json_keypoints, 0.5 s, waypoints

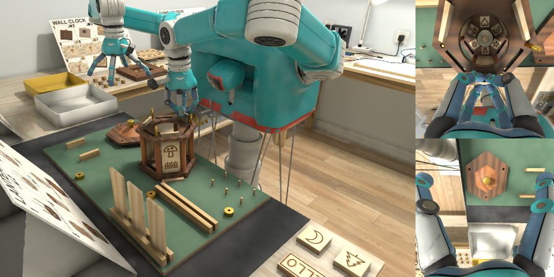R 364 -241 207, -1 0 -100, 72 -69 -1, 126, tips 0 -94 108, 94 0 109, 0 92 111, -94 0 109. L 324 28 163, -5 2 -100, 70 -71 -5, 5, tips 0 9 121, 10 0 121, 0 -9 122, -9 0 122. Base. Camera 836 662 524, -61 -63 -48, -73 68 2
{"right": {"points": [365.2, -240.2, 326.7, 311.0, -190.2, 207.1, 416.7, -291.1, 206.3], "thumb": [0.0, -93.5, 108.4], "index": [94.4, 0.0, 109.3], "middle": [0.0, 92.1, 110.5], "ring": [-94.3, 0.0, 109.2]}, "left": {"points": [330.0, 25.4, 282.8, 332.7, 18.6, 162.4, 315.1, 36.5, 163.6], "thumb": [0.0, 9.1, 120.9], "index": [10.1, 0.0, 121.4], "middle": [0.0, -9.4, 121.6], "ring": [-8.9, 0.0, 121.5]}, "base": [0.0, 0.0, 0.000]}

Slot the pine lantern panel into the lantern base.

{"right": {"points": [365.4, -240.1, 326.6, 311.2, -190.2, 207.0, 416.9, -291.0, 206.2], "thumb": [0.0, -93.6, 108.3], "index": [94.8, 0.0, 108.7], "middle": [0.0, 94.0, 108.8], "ring": [-94.6, 0.0, 108.8]}, "left": {"points": [331.2, 26.9, 272.0, 331.3, 20.9, 151.7, 317.3, 35.1, 152.6], "thumb": [1.0, -11.8, 105.9], "index": [-21.9, 2.0, 92.4], "middle": [2.0, 21.6, 95.6], "ring": [20.1, 2.0, 98.5]}}
